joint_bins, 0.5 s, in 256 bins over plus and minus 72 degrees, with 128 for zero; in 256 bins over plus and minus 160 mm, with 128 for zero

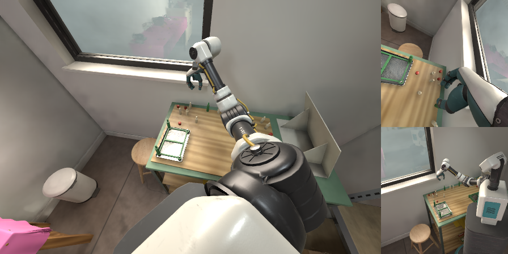R joints 39 42 89 45 -103 -18, 505 -476 317, -17 -14 -98, 94 27 -20, 33, tips 15 23 124, 24 71 125, 7 71 126, -10 40 66, -21 39 59. Torso joints 444. Base. Head -40 51. Camera 50 -54 741, 47 -40 -78, -64 -77 0

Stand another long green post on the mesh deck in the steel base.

128 129 129 129 128 129 87 128 128 128 128 128 128 128 128 128 128 128 128 128 128 128 105 128 128 128 128 128
